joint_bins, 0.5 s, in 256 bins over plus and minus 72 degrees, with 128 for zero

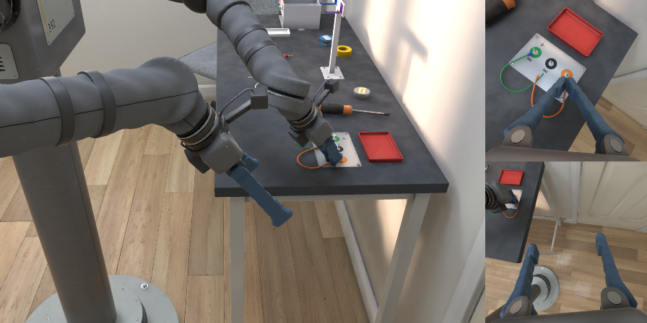R joints 111 82 -123 126 -128 55 18, 512 -349 162, 55 20 -81, 34 -94 0, 124. L joints 80 -13 -113 48 -146 87 79, 687 -51 20, 51 29 -81, 50 -87 0, 0. Camera 475 -961 655, 0 81 -58, 100 0 1

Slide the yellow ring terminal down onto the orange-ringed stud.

128 128 128 128 128 128 128 255 128 128 128 128 128 128 128 27
